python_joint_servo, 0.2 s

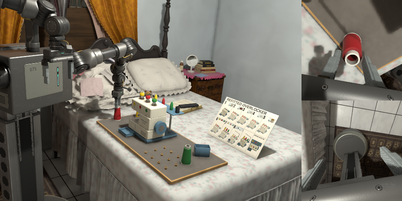R joints 161 14 -123 117 -45 56 -164, 371 -109 1223, 0 0 -100, 0 -100 0, 110. L joints 134 70 95 96 43 9 -61, 2 723 809, 0 -1 -100, 32 -95 1, 43. Torso joints 705. Base. Camera 1323 -886 1529, -51 80 -30, 83 56 7
right.servo_j([2.814, 0.245, -2.144, 2.042, -0.777, 0.973, -2.863])
right.gripper.move(0.110)
left.servo_j([2.339, 1.229, 1.651, 1.676, 0.743, 0.163, -1.070])
left.gripper.move(0.043)
torso.move(0.705)
base.move(0.000, 0.000, 0.000)

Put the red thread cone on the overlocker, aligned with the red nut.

left.servo_j([2.338, 1.232, 1.660, 1.677, 0.734, 0.157, -1.073])
